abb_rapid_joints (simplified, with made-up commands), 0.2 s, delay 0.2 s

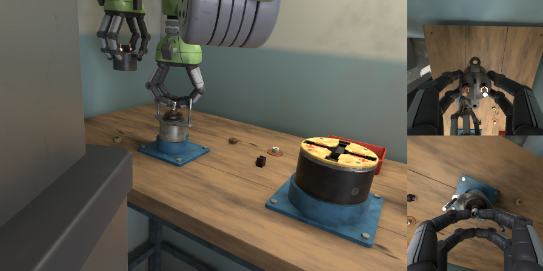R joints -18 -7 44 69 130 135 63, 477 -70 102, 0 0 -100, 9 100 0, 9, tips 18 -12 130, 18 13 130, -18 6 130, -18 -6 130. L joints -13 27 22 66 65 -154 -131, 587 80 191, 0 1 -100, 87 -49 0, 43, tips 19 29 146, 18 -30 146, -18 -29 146, -18 29 146. Torso joints 774. Camera -175 -173 274, 94 6 -34, 9 -99 7
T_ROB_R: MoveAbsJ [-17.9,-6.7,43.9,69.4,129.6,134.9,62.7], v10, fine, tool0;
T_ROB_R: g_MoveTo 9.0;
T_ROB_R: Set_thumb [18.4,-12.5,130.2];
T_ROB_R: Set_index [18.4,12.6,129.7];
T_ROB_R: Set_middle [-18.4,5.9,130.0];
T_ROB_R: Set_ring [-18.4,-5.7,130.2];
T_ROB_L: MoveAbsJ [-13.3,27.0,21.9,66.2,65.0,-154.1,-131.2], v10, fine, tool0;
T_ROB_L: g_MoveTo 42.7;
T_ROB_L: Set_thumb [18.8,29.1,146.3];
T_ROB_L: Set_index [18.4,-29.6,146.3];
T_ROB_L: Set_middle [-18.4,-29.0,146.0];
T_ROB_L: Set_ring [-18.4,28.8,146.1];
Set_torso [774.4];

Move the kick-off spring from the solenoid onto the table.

T_ROB_R: MoveAbsJ [-21.3,-11.2,52.1,71.4,121.5,145.9,62.2], v200, fine, tool0;
T_ROB_R: g_MoveTo 0.0;
T_ROB_R: Set_thumb [18.4,-8.1,128.2];
T_ROB_R: Set_index [18.4,5.5,125.9];
T_ROB_R: Set_middle [-18.4,-1.4,125.6];
T_ROB_R: Set_ring [-18.4,1.6,125.8];
T_ROB_L: MoveAbsJ [-13.3,26.9,22.1,66.2,65.1,-154.3,-131.0], v10, fine, tool0;
T_ROB_L: g_MoveTo 27.9;
T_ROB_L: Set_thumb [18.5,20.3,144.3];
T_ROB_L: Set_index [19.4,-17.6,143.4];
T_ROB_L: Set_middle [-17.4,-19.0,144.0];
T_ROB_L: Set_ring [-17.4,17.4,143.6];
